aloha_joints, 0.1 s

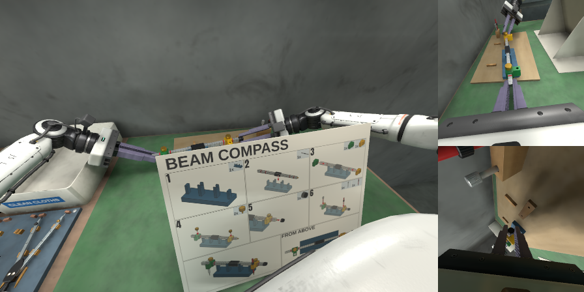R joints 81 77 -101 85 -18 45 42, 542 -324 75, 48 75 -44, -76 11 -64, 19. L joints 72 21 -67 48 -59 77 -80, 589 24 73, -11 -81 -58, -99 13 0, 10. Torso joints 392. Base. Head -25 42. Camera 145 -35 463, 68 -31 -67, -42 -91 0
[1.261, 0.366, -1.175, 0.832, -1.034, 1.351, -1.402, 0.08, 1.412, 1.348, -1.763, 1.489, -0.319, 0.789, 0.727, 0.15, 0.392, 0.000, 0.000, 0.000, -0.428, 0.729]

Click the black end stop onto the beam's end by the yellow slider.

[1.260, 0.352, -1.178, 0.836, -1.037, 1.337, -1.392, 0.00, 1.407, 1.332, -1.761, 1.502, -0.314, 0.772, 0.729, 0.00, 0.392, 0.000, 0.000, 0.000, -0.427, 0.728]
